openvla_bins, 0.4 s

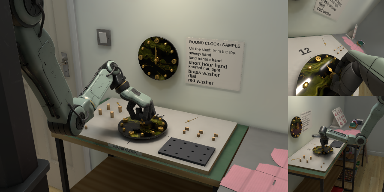R -6 109 1335, 6 93 36, 96 4 -26, 0, tips 22 41 129, 25 67 131, 8 52 81, -14 50 72. Base. Camera 1517, -2 -93 -38

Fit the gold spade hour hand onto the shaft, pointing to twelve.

128 133 130 128 128 128 0 128 128 128 128 127 128 128 127 129 128 128 129 128 128 128
